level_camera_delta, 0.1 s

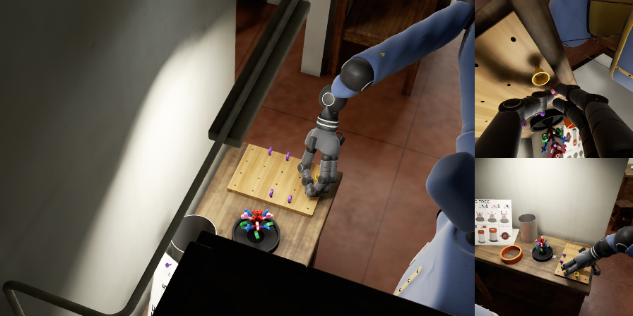R 235 1621 1212, -18 81 -56, 60 -36 -71, 0, tips 0 -11 177, 15 10 179, -15 8 178. Camera 1655, 1 78 63, 100 -2 0

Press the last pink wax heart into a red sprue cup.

R499484500500500501501t500523487i500481490m500483491
